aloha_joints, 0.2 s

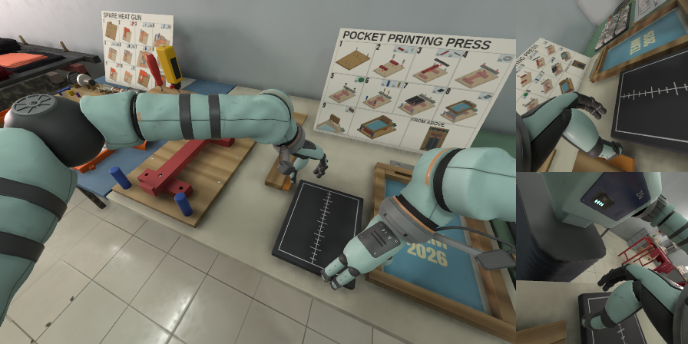R joints 82 80 -59 137 140 -72 -26, 330 -132 898, 0 0 -100, -43 90 0, 53, tips 13 7 105, 20 72 106, 6 72 105. L joints 109 38 -82 91 105 -55 28, 541 -80 898, 0 0 -100, -42 91 0, 53, tips 13 -7 104, 20 -72 105, 5 -72 105. Torso joints 144. Base. Head 4 32. Camera 220 6 1252, 68 6 -73, 7 -100 -2
[1.901, 0.665, -1.439, 1.587, 1.830, -0.953, 0.491, 0.66, 0.013, -0.007, 0.104, 0.020, -0.072, 0.105, 0.005, -0.072, 0.105, 1.425, 1.398, -1.022, 2.388, 2.450, -1.256, -0.457, 0.65, 0.013, 0.007, 0.105, 0.020, 0.072, 0.106, 0.006, 0.072, 0.105, 0.144, 0.000, 0.000, 0.000, 0.074, 0.555]

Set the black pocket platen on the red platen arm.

[1.900, 0.666, -1.439, 1.589, 1.827, -0.952, 0.492, 0.66, 0.013, -0.006, 0.105, 0.020, -0.072, 0.105, 0.005, -0.072, 0.106, 1.423, 1.399, -1.022, 2.388, 2.448, -1.254, -0.457, 0.66, 0.013, 0.006, 0.105, 0.020, 0.072, 0.106, 0.006, 0.072, 0.105, 0.144, 0.000, 0.000, 0.000, 0.077, 0.555]
